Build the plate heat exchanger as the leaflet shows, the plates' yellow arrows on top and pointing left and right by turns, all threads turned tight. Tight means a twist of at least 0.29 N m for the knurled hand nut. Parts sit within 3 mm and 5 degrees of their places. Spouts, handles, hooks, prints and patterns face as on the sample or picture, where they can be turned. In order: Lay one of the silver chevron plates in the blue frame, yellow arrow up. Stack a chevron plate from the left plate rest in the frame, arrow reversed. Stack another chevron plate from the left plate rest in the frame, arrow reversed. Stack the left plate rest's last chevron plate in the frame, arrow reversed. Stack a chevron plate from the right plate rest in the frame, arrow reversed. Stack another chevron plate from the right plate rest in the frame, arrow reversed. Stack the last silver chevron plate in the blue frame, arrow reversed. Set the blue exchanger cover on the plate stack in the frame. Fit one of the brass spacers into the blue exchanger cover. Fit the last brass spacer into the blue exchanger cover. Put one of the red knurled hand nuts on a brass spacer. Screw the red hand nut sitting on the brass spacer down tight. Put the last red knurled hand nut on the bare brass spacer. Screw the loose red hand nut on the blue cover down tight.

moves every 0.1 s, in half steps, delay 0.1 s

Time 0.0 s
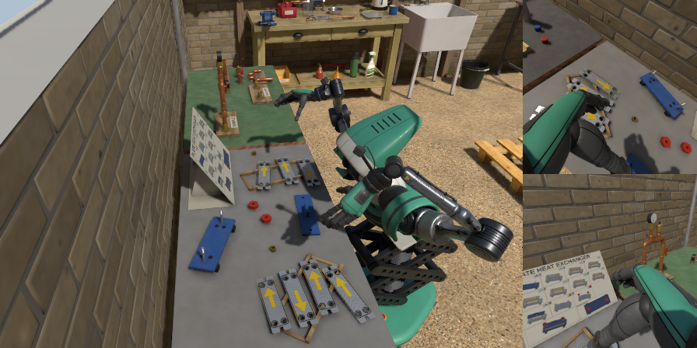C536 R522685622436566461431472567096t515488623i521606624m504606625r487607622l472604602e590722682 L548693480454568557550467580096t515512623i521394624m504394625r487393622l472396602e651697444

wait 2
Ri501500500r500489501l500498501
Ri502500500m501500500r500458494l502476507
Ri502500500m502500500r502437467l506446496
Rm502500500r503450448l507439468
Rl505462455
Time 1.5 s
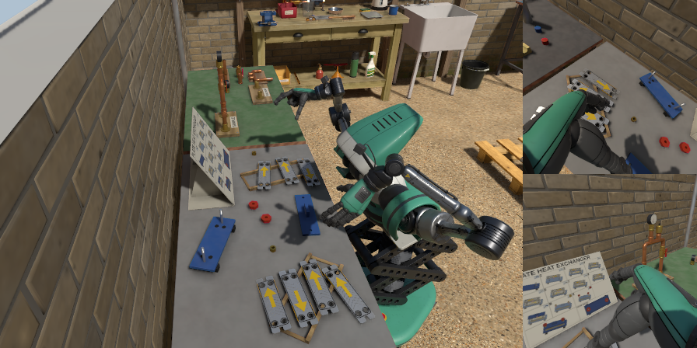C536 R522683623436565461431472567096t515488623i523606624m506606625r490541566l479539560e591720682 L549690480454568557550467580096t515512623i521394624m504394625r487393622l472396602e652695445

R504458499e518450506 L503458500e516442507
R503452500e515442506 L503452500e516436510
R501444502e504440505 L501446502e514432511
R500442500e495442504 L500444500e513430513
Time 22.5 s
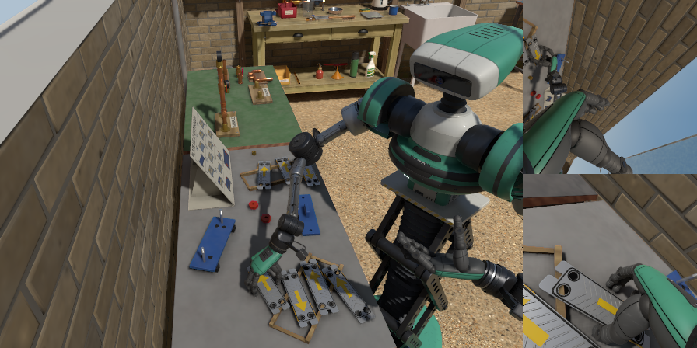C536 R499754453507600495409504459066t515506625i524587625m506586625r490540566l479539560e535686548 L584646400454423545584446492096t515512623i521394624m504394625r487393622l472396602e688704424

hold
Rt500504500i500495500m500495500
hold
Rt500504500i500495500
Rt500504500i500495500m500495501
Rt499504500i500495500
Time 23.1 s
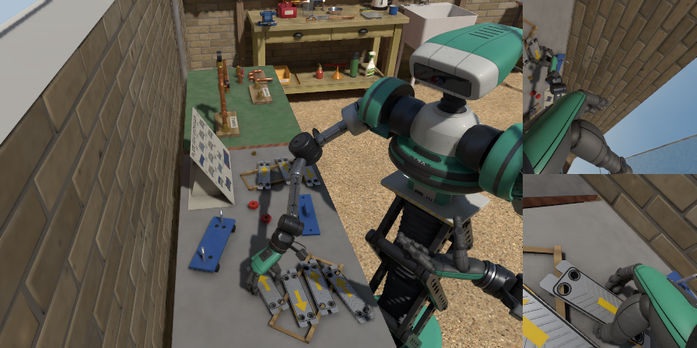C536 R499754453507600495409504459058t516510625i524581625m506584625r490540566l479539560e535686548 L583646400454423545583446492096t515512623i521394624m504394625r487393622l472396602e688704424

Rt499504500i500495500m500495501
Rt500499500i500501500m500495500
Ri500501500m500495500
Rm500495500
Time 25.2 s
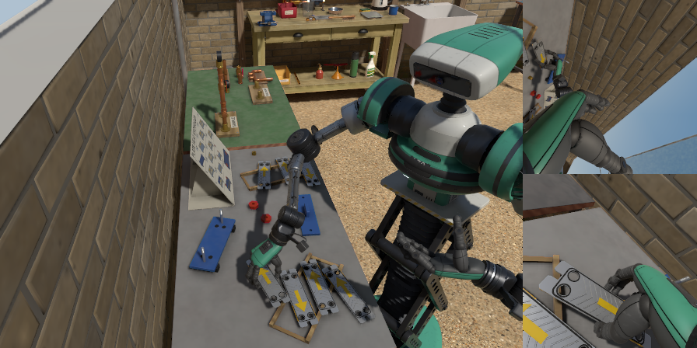C536 R499746453507600495409504459052t515512624i524578626m506578625r490541557l479541552e533683550 L583646400454423545583446492096t515512623i521394624m504394625r487393622l472396602e688704424

R497420503502502499500r500501499l500501499e487476506
R489428509502504499500e488476507
R476442522501510502500e489476514
R460460540501516502500
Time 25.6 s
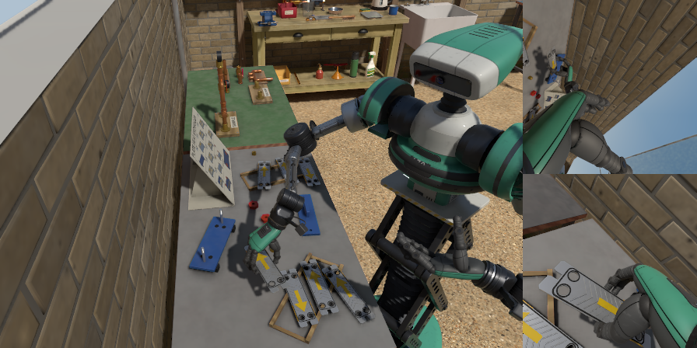C536 R497729455507600495408505461052t515512624i524578626m507578625r490542556l478542551e530678552 L583646400454423545584446492096t515512623i521394624m504394625r487393622l472396602e688704425

R444476558501524502500
R429490571503528503500
R422498579504532505500
R421498580504534505500
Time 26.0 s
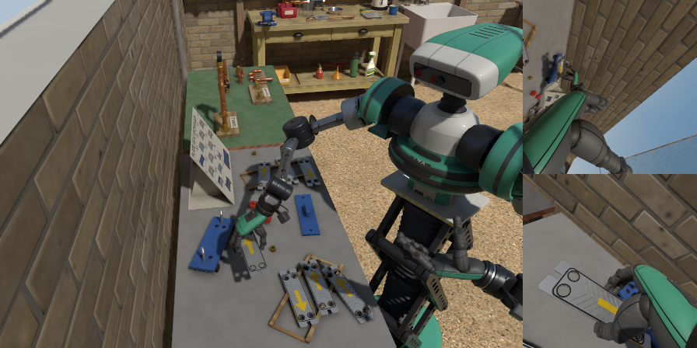C536 R485724467504600496403503477052t515512624i524578626m507578625r490542556l478542551e529674557 L583646400454423545583446492096t515512623i521394624m504394625r487393622l472396602e688704425

R422500579504532505500
R421500580504532505500e498484520
R421500580504534505500
R424500577504532502500
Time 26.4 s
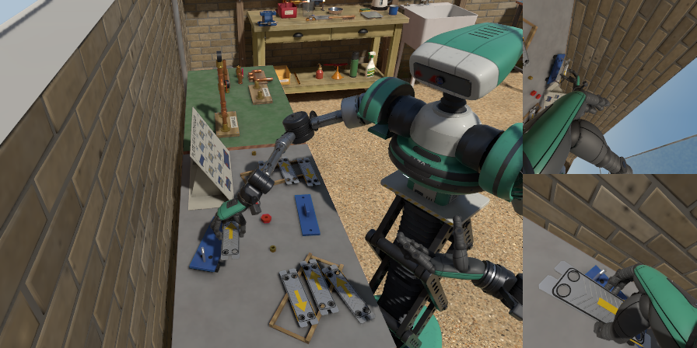C536 R468725484500600498400500501052t515512624i524578626m507578625r490542556l478542551e529672562 L583646400454423545583445492096t515512623i521394624m504394625r487393622l472396602e688704425

R429506571504530502500
R441512558503524503500
R459518541503518503500
R476520525503510503500
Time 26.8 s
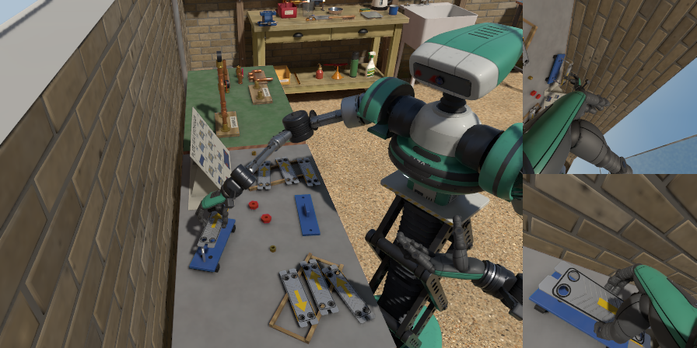C536 R454726497499600500402499521052t515512624i524578626m507578625r490542556l478542551e529671562 L583646400454423545583445492096t515512623i521394624m504394625r487393622l472396602e688704424

R490518510501504502500
R498512501
hold
hold
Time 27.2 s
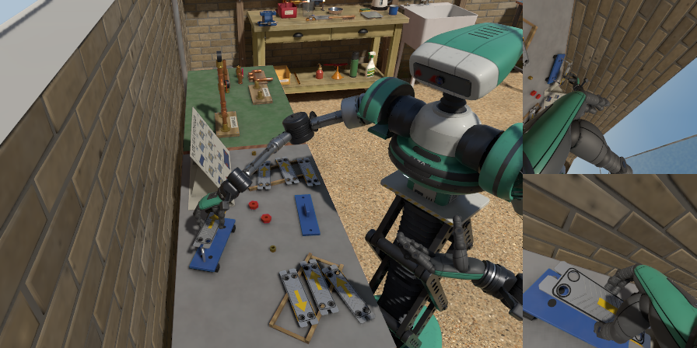C536 R452730499498600501403498524052t515512624i524578626m507578625r490542556l478542551e529672561 L583646400454423545583445492096t515512623i521394624m504394625r487393622l472396602e688704424

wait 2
R500500500t502512499r500501499
R502502499500502500500
R502506499
R502506499
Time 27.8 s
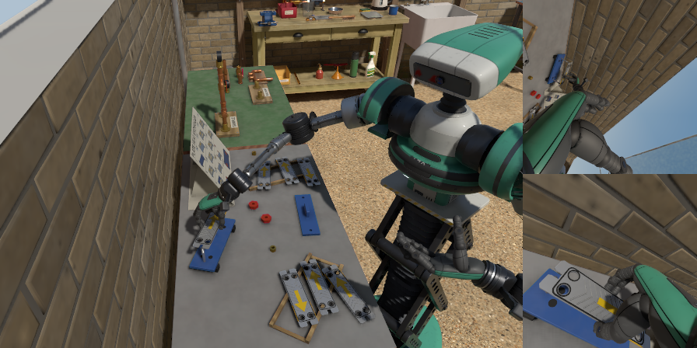C536 R452730499498600501403498524052t516512624i524578626m507578625r490543556l478542551e529672561 L583646400454423545583446492096t515512623i521394624m504394625r487393622l472396602e688704424

R502504499
R500504500
R500506500
R500508500
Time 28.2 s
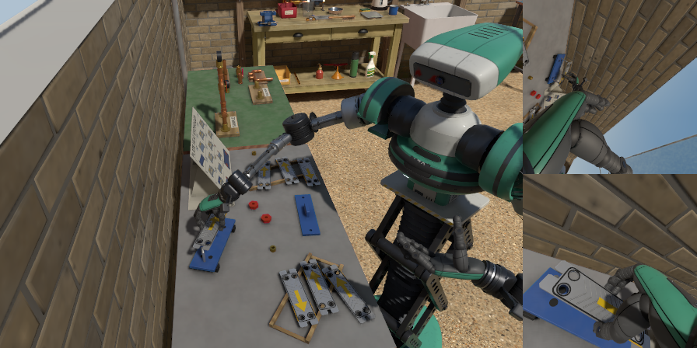C536 R452732499498600501403498524052t516512624i524578626m507578625r490543555l478542551e529673561 L583646400454423545583446492096t515512623i521394624m504394625r487393622l472396602e688704424

R500508500
R500506500t499513499i499494499
hold
hold
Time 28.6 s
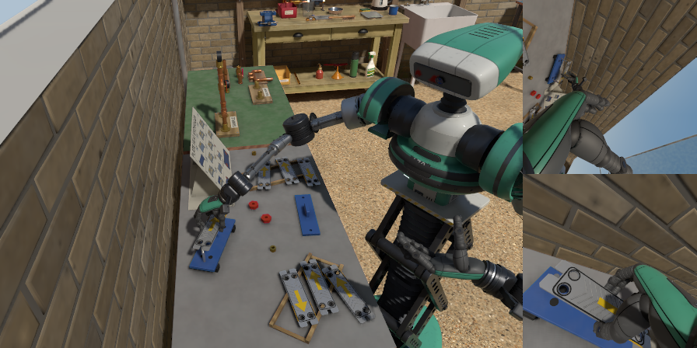C536 R452733499498600501403498524052t515512624i524578626m507578625r490543555l478542551e529673560 L584646400454423545584446492096t515512623i521394624m504394625r487393622l472396602e688704424

hold
hold
hold
R503498500500498500500
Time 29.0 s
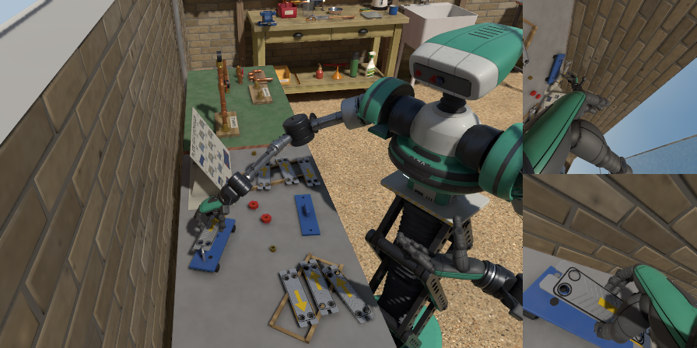C536 R452733499498600501403498524051t514512624i523578625m507578625r490543555l478542551e529673560 L583646400454423545583445492096t515512623i521394624m504394625r487393622l472396602e688704424

hold
R501498502500498500500
hold
hold
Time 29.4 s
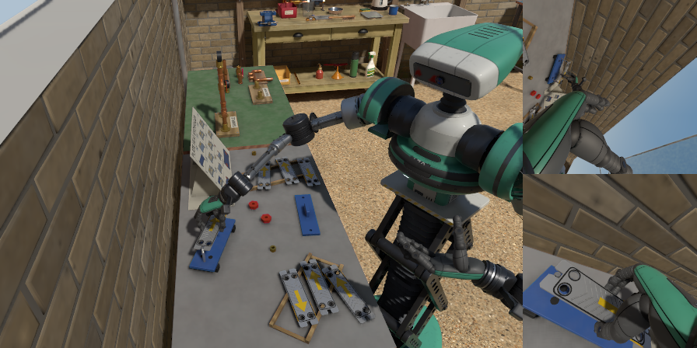C536 R453733499498600501403498523051t515512624i523578625m507578625r490543555l478542551e530673561 L583646400454423545583446492096t515512623i521394624m504394625r487393622l472396602e688704424

hold
hold
R500500500
hold
R499500498
R497500500
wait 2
R502498499
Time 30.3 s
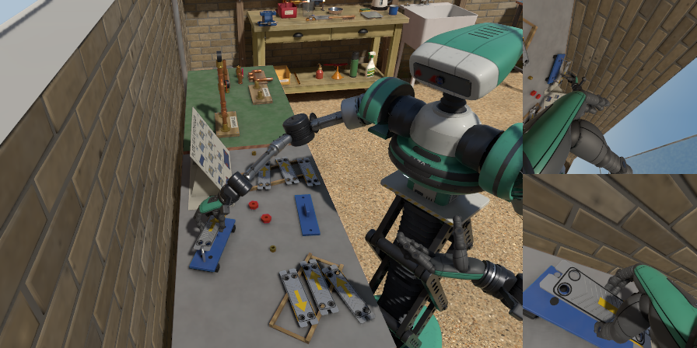C536 R452733499498600501403498523051t515512624i523578625m507578625r490543555l478542551e530673561 L583646400454423545583446492096t515512623i521394624m504394625r487393622l472396602e688704424

hold
Rt502512499
R503500500
hold
R501500502
R500500503
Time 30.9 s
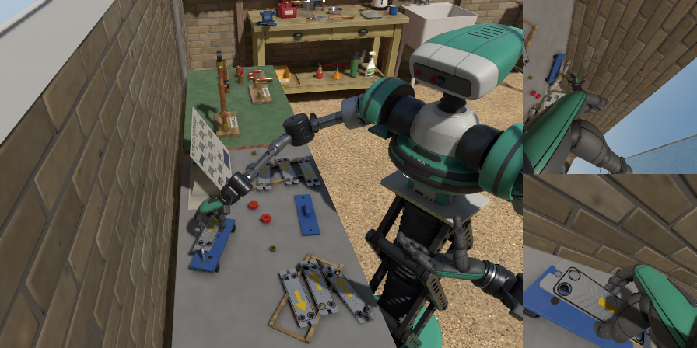C536 R453733499498600501403498523051t515512624i523578625m507578625r490543555l478542551e530673561 L583646400454423545583446492096t515512623i521394624m504394625r487393622l472396602e688704424

hold
R498498501
hold
hold
hold
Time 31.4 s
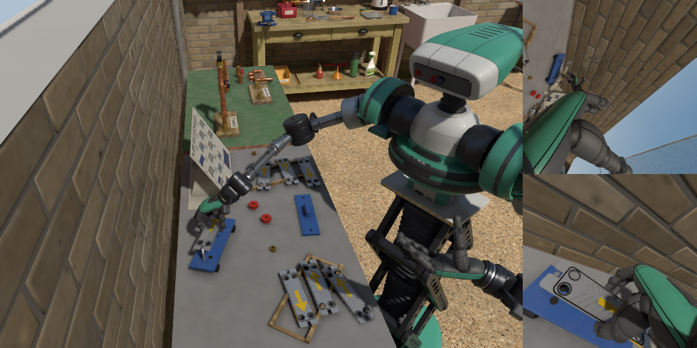C536 R452733499498600501403498523051t515512625i523578625m507578625r490543555l478542551e530673561 L583646400454423545583446492096t515512623i521394624m504394625r487393622l472396602e688704424

R502498499t500512499
hold
hold
R500500500
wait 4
R499498498
hold
hold
hold
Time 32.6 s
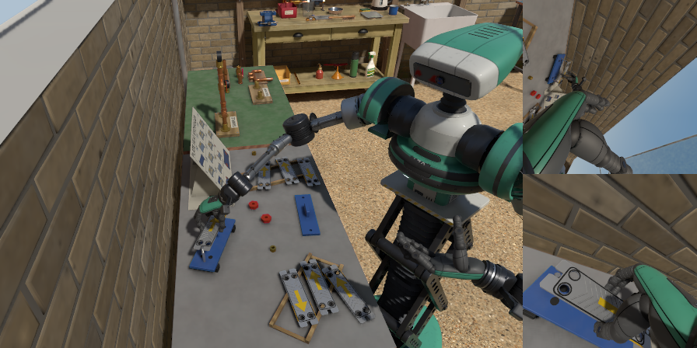C536 R452733499498600501403498523051t515512624i523578625m507578625r490543555l478542551e530673560 L583646400454423545583446492096t515512623i521394624m504394625r487393622l472396602e688704424

hold
R503500500500498500500
R501500502
hold
R500498503
R500498503500502500500
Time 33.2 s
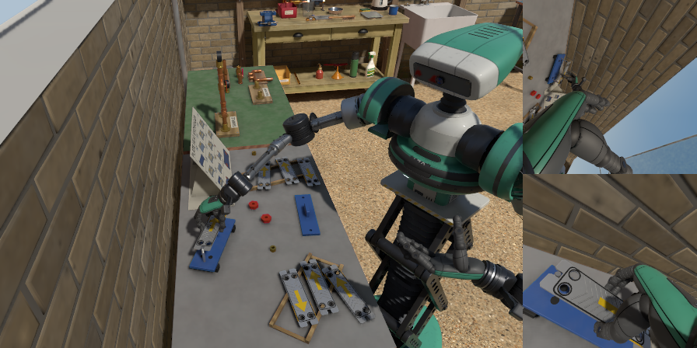C536 R452733499498600501403498522051t515512624i523578625m507578625r490543555l478542551e530673561 L583646400454423545583446492096t515512623i521394624m504394625r487393622l472396602e688704424

hold
R499500498
hold
hold
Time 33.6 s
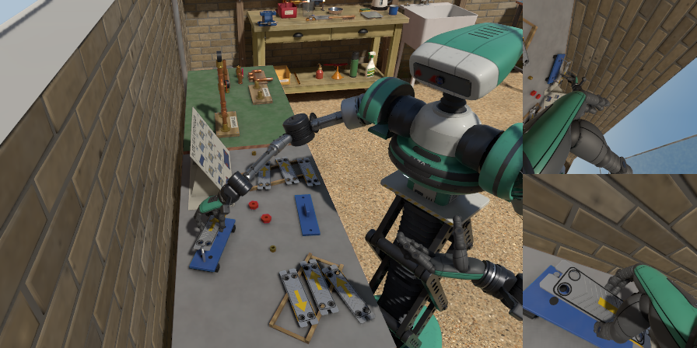C536 R452733499498600501403498523051t515512624i523578625m507578625r490543555l478542551e530673561 L583646400454423545583446492096t515512623i521394624m504394625r487393622l472396602e688704424

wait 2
R502508499
R502520499501500502500
R503536500503500503500t499512499i500495499e501506494
R500542500502500506500
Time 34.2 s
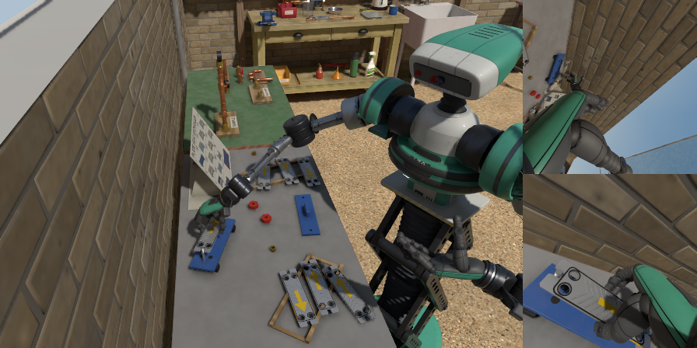C536 R453736499498600501403498523051t515512624i523578625m507578625r490543555l478542551e530674560 L583646400454423545583446492096t515512623i521394624m504394625r487393622l472396602e688704424

R500544500502500506500
R503540500
R501528502501500502500
R500514500501500502500
